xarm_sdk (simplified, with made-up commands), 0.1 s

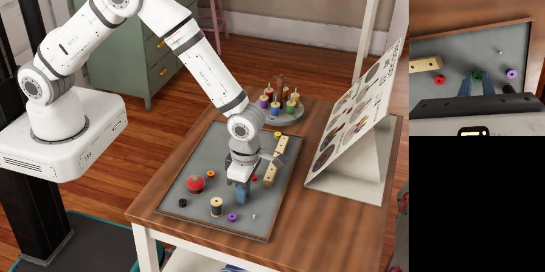R 615 -27 804, -1 0 -100, -6 -100 0, 19. Base. Camera 842 -811 1595, -31 74 -60, 93 36 -3
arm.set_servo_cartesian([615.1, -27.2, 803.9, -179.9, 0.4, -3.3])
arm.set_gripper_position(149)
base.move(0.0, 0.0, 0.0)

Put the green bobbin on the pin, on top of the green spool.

arm.set_servo_cartesian([615.9, -10.9, 824.1, -179.9, 0.4, -3.3])
arm.set_gripper_position(103)
base.move(-0.1, 0.0, 0.0)
